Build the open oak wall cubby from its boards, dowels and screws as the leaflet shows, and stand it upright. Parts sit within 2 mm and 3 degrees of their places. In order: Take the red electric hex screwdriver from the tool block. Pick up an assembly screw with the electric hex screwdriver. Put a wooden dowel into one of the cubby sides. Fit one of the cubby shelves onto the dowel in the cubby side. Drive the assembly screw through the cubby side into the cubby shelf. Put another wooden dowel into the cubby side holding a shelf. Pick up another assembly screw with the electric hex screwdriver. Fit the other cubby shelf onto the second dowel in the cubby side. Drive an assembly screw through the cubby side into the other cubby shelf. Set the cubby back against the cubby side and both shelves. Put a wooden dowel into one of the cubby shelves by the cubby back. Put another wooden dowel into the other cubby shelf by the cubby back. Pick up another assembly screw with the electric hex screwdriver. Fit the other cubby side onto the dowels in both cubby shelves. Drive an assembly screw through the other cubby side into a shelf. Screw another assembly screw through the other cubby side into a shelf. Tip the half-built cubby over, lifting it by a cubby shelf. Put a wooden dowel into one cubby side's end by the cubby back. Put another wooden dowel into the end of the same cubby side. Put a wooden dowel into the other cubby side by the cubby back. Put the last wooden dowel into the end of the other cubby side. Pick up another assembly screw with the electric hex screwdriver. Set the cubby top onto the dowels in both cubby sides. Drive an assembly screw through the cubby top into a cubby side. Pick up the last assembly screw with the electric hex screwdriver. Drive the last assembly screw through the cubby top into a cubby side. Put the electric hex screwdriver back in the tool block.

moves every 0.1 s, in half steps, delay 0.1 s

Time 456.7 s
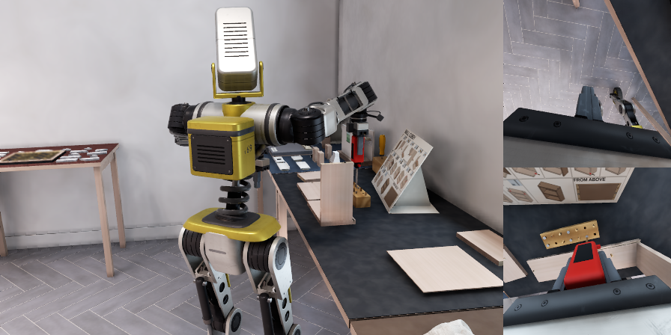C515 R598608690500600499512499401042e584544620 L495646705500600500573500432000e426583686

hold
hold
hold
R500496497
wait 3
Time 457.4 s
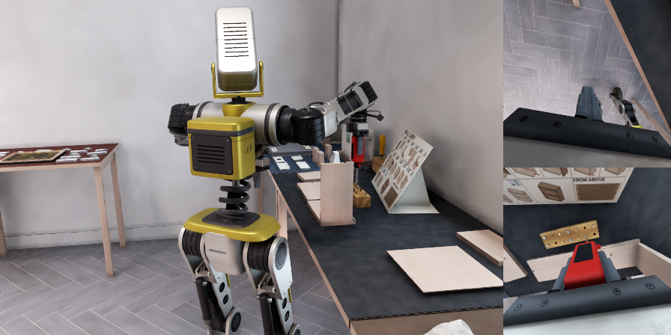C515 R598608689500600499512499401042e584543619 L495646705500600500573500432000e426583686

R500506500
R500512500
R500514500
R499514502
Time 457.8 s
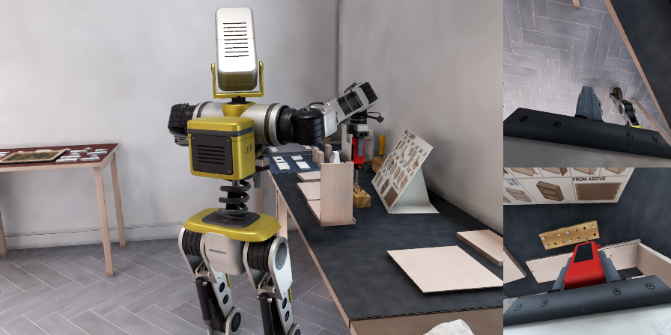C515 R598610689500600499512499401042e584544620 L495646705500600500573500432000e426583686

R499514502
R500510500
R500506497
hold
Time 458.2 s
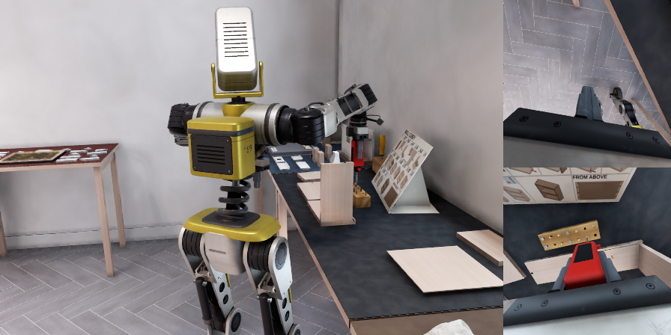C515 R598612690500600500512500401042e584546620 L495646705500600500573500432000e426583686

R500504500500502500500
R500502500
hold
hold
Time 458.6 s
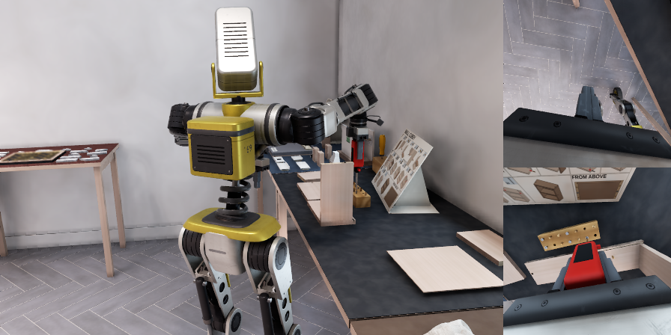C515 R598613690500600500511500401042e584546620 L495646705500600500573500432000e426583686

hold
hold
hold
hold
